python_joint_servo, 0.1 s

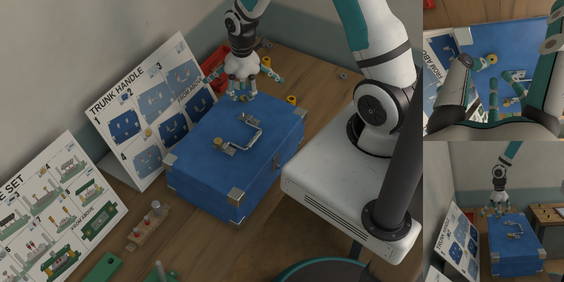R joints 8 32 118 0 30 -138, 511 -66 200, 0 0 -100, -63 78 0, 33, tips 0 -24 146, 111 -36 131, 15 20 147, -14 20 146, -109 -35 133. Torso joints 860. Base. Camera -197 744 1213, 48 -45 -75, -73 -68 -5
arm.servo_j([0.148, 0.564, 2.063, 0.005, 0.516, -2.403])
arm.gripper.move(0.033)
arm.move_thumb(0.000, -0.024, 0.146)
arm.move_index(0.111, -0.036, 0.131)
arm.move_middle(0.015, 0.020, 0.147)
arm.move_ring(-0.014, 0.020, 0.146)
arm.move_little(-0.109, -0.035, 0.133)
torso.move(0.860)
base.move(0.000, 0.000, 0.000)

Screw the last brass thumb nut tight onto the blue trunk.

arm.servo_j([0.173, 0.571, 2.047, 0.005, 0.522, -2.595])
arm.move_thumb(0.000, -0.025, 0.146)
arm.move_index(0.113, -0.036, 0.129)
arm.move_little(-0.112, -0.036, 0.129)
